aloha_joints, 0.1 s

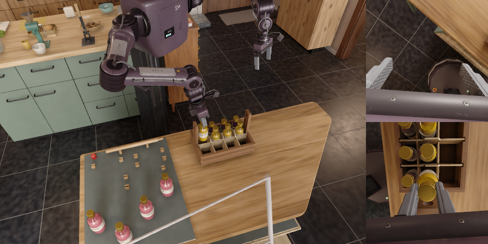R joints 86 54 -104 113 -62 -9 -92, 438 -167 199, 11 18 -98, 86 -52 0, 27. L joints 116 65 -123 112 -70 0 -47, 473 314 282, 17 -1 -99, -3 -100 0, 110. Torso joints 891. Base. Camera 947 -859 1070, -48 52 -71, 77 64 -5
[2.024, 1.133, -2.151, 1.949, -1.222, -0.005, -0.823, 1.00, 1.508, 0.937, -1.822, 1.978, -1.091, -0.149, -1.606, 0.25, 0.891, 0.000, 0.000, 0.000]

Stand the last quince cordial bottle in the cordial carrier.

[2.024, 1.133, -2.151, 1.949, -1.222, -0.005, -0.824, 1.00, 1.461, 0.928, -1.841, 1.946, -1.039, -0.178, -1.645, 0.00, 0.891, 0.000, 0.000, 0.000]
